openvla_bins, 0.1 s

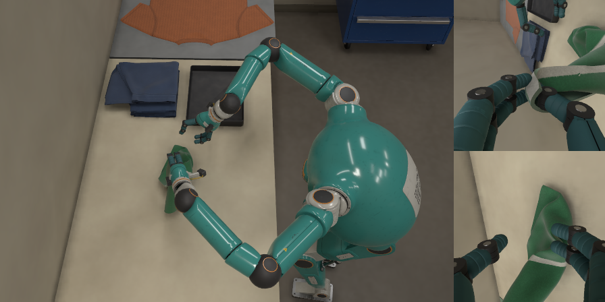R -137 -60 1884, -63 44 64, 77 37 52, 51, tips 0 -35 145, 12 33 147, -12 33 146. L -175 28 1658, -25 -50 83, 8 84 53, 0, tips 0 8 147, 12 -5 147, -12 -6 148. Base. Camera 1651, 0 -58 -81

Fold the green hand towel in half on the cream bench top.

128 128 128 128 128 128 101 128 128 128 128 128 128 128 128 128 128 128 128 128 128 128 0 128 128 128 128 128 128 128 128 128 128 128 128
